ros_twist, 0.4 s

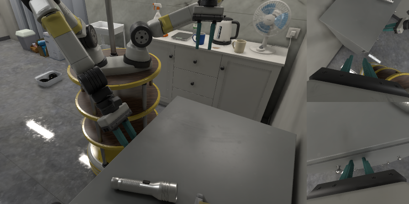R 716 13 124, 39 40 -83, 71 -71 -1, 32. L 494 341 382, 31 -14 -94, -40 -92 0, 36. Camera 1225 -28 654, -81 18 -56, 22 98 0

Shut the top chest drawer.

right_twist: {linear: {x: 0.022, y: 0.024, z: 0.000}, angular: {x: 0.00, y: 0.00, z: 0.00}}
right_gripper: {position: 0.032}
left_twist: {linear: {x: 0.000, y: 0.001, z: -0.001}, angular: {x: 0.00, y: 0.00, z: 0.00}}
left_gripper: {position: 0.036}
